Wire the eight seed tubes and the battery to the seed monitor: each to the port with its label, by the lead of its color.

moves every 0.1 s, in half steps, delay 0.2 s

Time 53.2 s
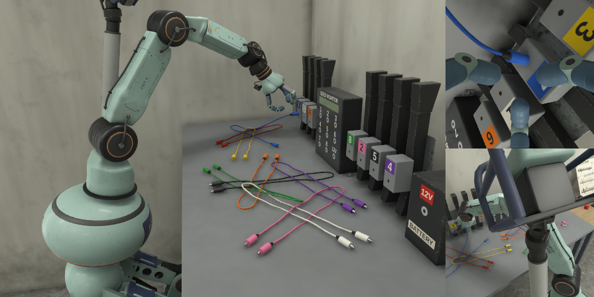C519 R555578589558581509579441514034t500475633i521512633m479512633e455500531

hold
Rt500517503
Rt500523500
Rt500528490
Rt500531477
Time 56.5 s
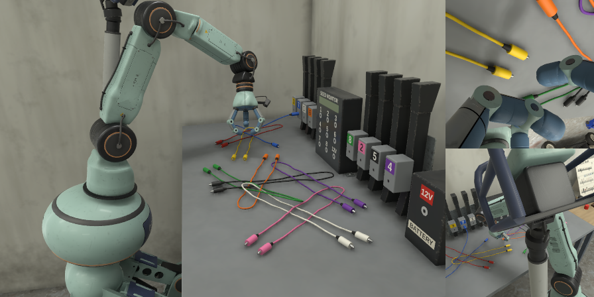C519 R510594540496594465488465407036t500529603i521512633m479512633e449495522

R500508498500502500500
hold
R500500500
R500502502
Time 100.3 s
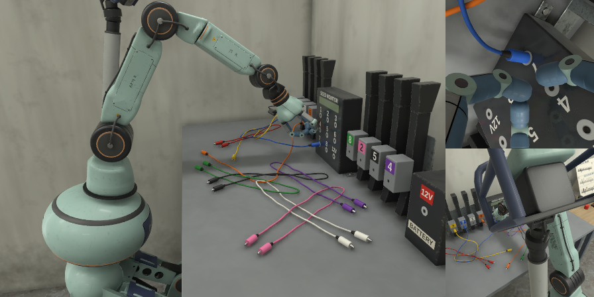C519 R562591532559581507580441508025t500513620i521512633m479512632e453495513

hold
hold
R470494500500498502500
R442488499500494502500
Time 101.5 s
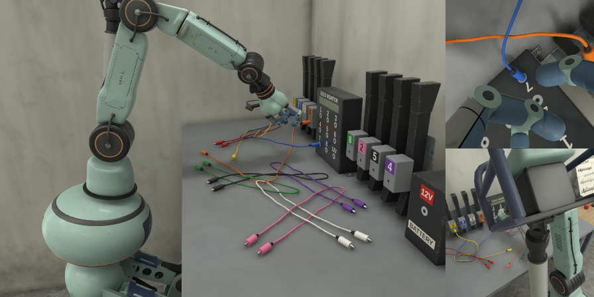C519 R544583536545583533567445549036t500529603i521512633m479512632e440489509

R457492535496436504500
R457494535496436504500
R457498535494436504500
R459500537494434502500
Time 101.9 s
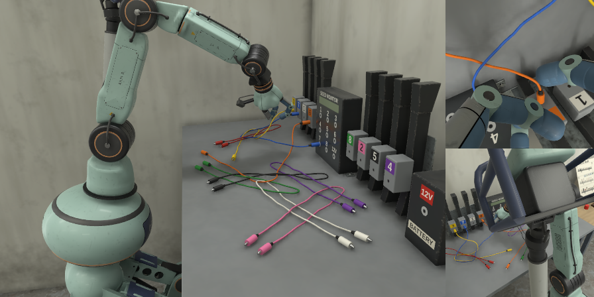C519 R534580544523585547538448577035t500529603i521512633m479512632e442490509

R459500537496436502500
R457500537496438502500
R457502537494438500500
R457500539494436500500
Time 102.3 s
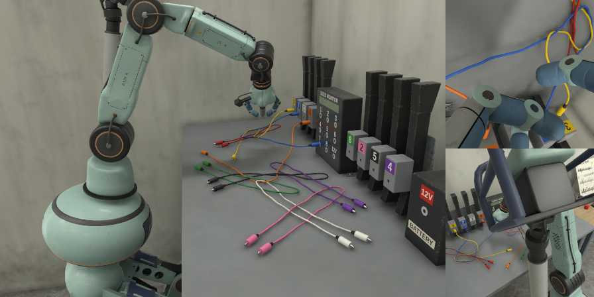C519 R524579552498588548497452588036t500529603i521512633m479512632e446492511

R457500539496436500500
R457500539496436498500
R457500539496438498500
R455502539496436498500
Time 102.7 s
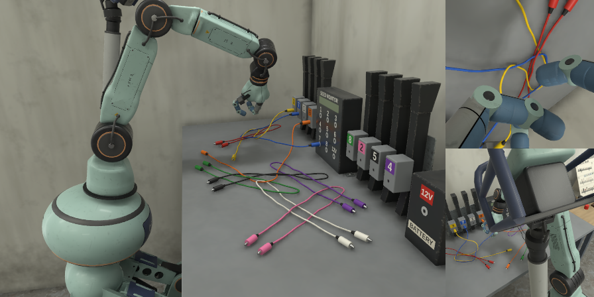C519 R514580560478589539456455578036t500529603i521512633m479512632e449494515

R457506539496436498500
R457510541498436496500
R457518539498438496500
R461526535498438496500
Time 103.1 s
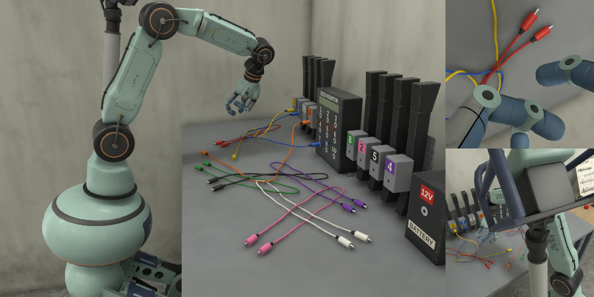C519 R503580568465591522423459549036t500529603i521512633m479512632e451495520

R465532531498438496500
R468540529500438496500
R476542524500442496500
R482542518500448496500
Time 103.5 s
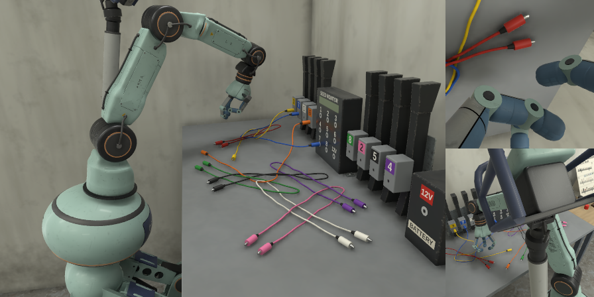C519 R495587575463593503408462508036t500529603i521512633m479512632e453498527

R486540514502460496500
R488538510502474498500
R492526506500486498500
hold
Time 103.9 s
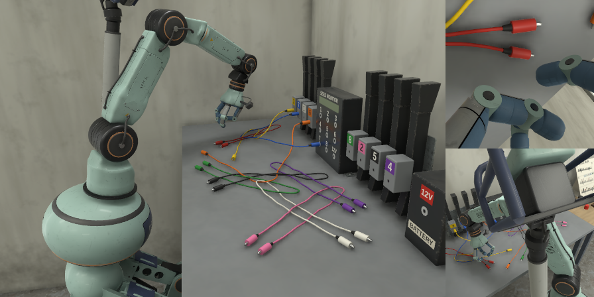C519 R491596579466594491410465475035t500528603i521512633m479512632e454500532

R500502500
hold
hold
R500514502500498500500
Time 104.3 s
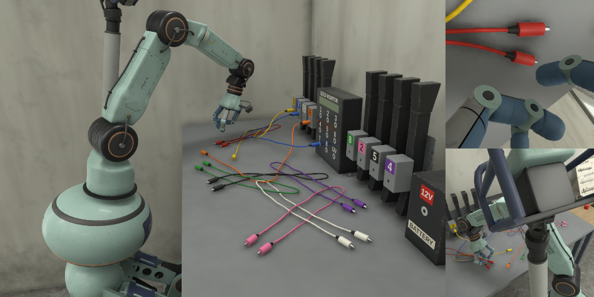C519 R490598579467594489411466471036t500529603i521512633m479512632e454500533

R498534506500494500500
R498546508500492500500
R500544506502492500500
R500538504502494500500
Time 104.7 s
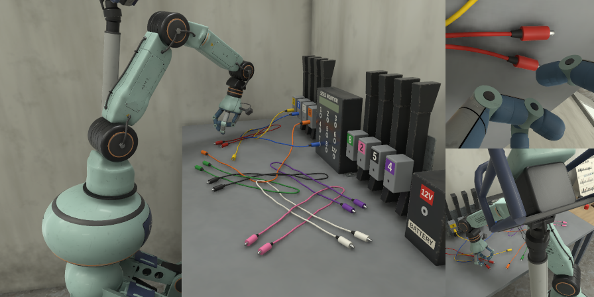C519 R490603580468594488411466469035t500529603i521512633m479512632e456502535

R500530502
R500518500
R500506500
hold
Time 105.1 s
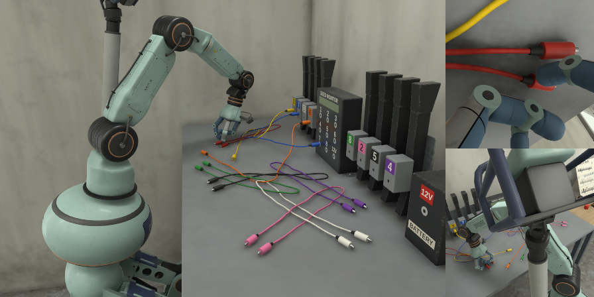C519 R490611580468594488413466466036t500529603i521512633m479512632e458505537

hold
hold
hold
Ri488493503m512493503
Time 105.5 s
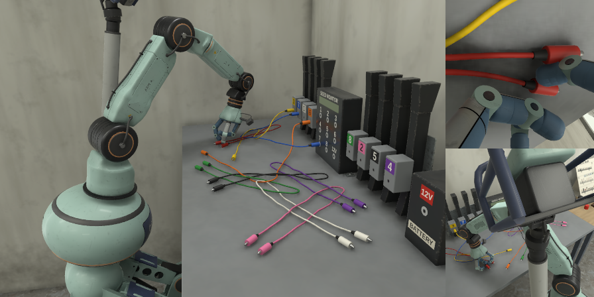C519 R490611580468594488413466466036t500529603i521512633m479512632e458505537

Ri487492501m513493501
Ri485492498m514492499
Ri483491492m516491493
Ri483491491m516491492
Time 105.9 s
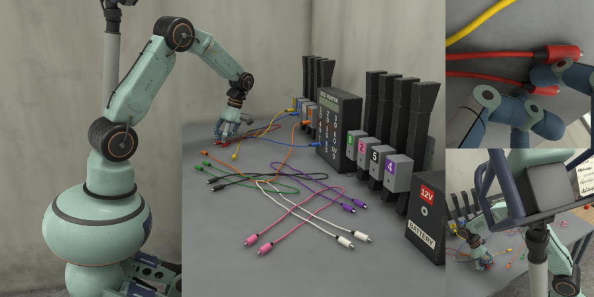C519 R490611580468594488413466466021t500529603i511506635m489507634e458505537

Ri482492489m517492490
Ri483495489m516495490
Ri483497489m516497490
hold
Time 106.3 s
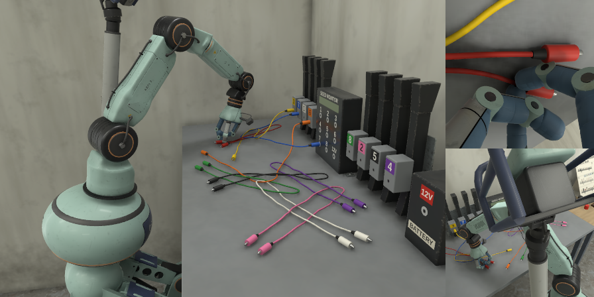C519 R490610580468594488413466466014t500528603i507499634m492499634e458504537

hold
R502476500498506500500
R502450498498514500500
R500440496500528500500
R500438496500542500500
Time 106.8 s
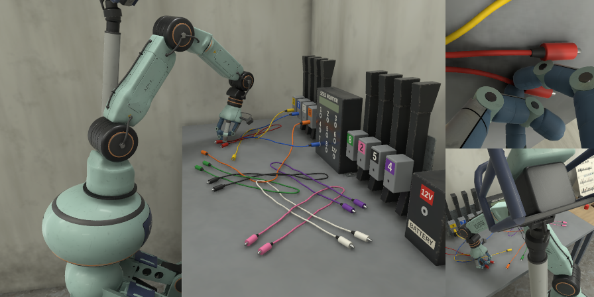C519 R490605580468594489411466470014t500529603i507499634m491499635e457503535

R502432494500554500500
R502428494500558500500
R504426492500560500500
R504426492500562500500
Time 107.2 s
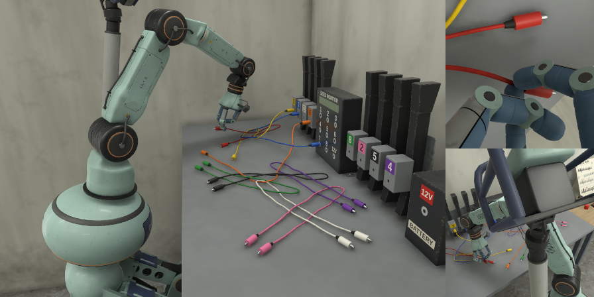C519 R490593580466594500406466500014t500529603i507499634m491499635e451497528

R504426490500562500500
R502424490502562500500
R502424492502562500500
R502426492500560502500
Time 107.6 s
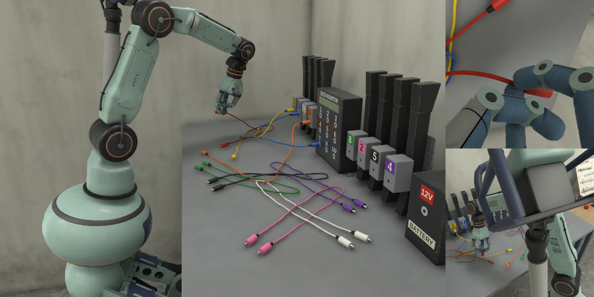C519 R491576578470594515416466542014t500529603i507498634m491499635e442491519

R504426490500560502500
R504428488500562500500
R508430480500562500500
R516436470500562500500
